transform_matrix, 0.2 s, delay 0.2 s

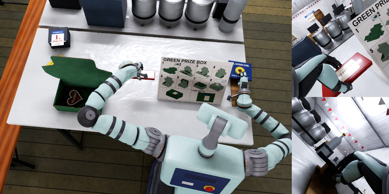R 666 -214 821, 77 2 -64, 64 2 77, 18, tips 13 24 105, 17 55 105, 4 55 105. L 497 364 935, -5 -22 -98, -99 -9 7, 50, tips 13 -8 104, 18 -71 105, 4 -70 105. Base. Camera -145 225 2111, 40 6 -91, 20 -98 2
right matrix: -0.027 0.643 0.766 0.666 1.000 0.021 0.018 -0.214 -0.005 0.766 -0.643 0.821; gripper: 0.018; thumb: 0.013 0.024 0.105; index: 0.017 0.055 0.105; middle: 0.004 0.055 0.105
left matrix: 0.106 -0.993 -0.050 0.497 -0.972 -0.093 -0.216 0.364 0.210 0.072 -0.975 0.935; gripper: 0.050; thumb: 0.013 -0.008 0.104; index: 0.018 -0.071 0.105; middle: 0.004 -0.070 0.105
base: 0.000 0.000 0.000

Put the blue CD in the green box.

right matrix: -0.027 0.643 0.765 0.666 1.000 0.021 0.018 -0.214 -0.005 0.766 -0.643 0.826; gripper: 0.000; thumb: 0.014 0.037 0.101; index: 0.017 0.047 0.104; middle: 0.004 0.051 0.104
left matrix: 0.106 -0.993 -0.049 0.496 -0.972 -0.093 -0.216 0.364 0.210 0.071 -0.975 0.936; gripper: 0.035; thumb: 0.013 -0.018 0.104; index: 0.018 -0.065 0.105; middle: 0.004 -0.065 0.104
